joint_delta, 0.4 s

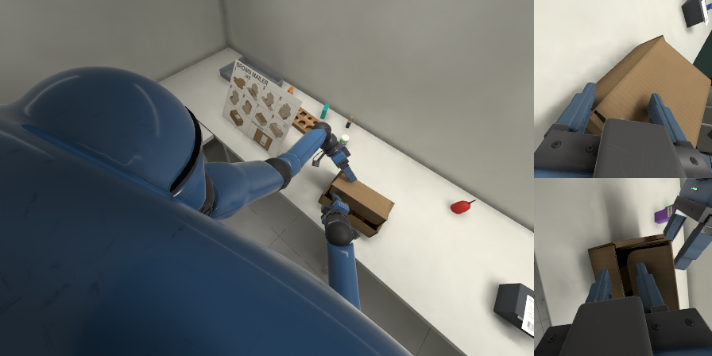R joints -39 -5 103 -13 -50 -55, 487 66 98, 69 33 -64, 68 -1 73, 38. L joints 4 36 45 52 -85 -49, 638 79 99, 4 -78 -63, -64 -50 58, 75. Torso joints 732. Base. Camera 79 44 841, 37 33 -87, 66 -75 0

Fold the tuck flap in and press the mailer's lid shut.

R497498535548413489493 L484476563437492447496 B500500500
